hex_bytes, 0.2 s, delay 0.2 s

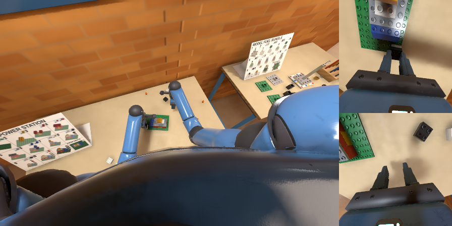R 31 776 444, 0 100 0, 6 0 100, 40. L -185 784 280, 0 100 0, -6 0 -100, 25. Base. Camera 1582, 0 90 43, 100 0 0

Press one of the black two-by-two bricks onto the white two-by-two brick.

80080080080080080091F800800800800800800946800800800
